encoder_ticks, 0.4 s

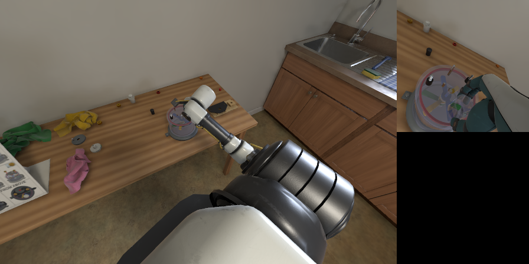R joints 5 31 114 16 -81 39, 463 -379 138, 7 10 -99, 90 -44 2, 33, tips 17 22 124, 24 71 125, 7 70 125, -10 43 56, -22 42 51. Torso joints 456. Base. Head -43 53. Camera 45 -56 690, 44 -41 -80, -68 -73 0
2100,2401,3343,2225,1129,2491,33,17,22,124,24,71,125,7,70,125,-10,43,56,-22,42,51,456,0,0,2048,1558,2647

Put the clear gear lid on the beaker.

2093,2391,3330,2215,1148,2486,18,19,48,117,22,57,122,6,57,120,-10,43,56,-22,42,51,456,0,0,2048,1560,2647
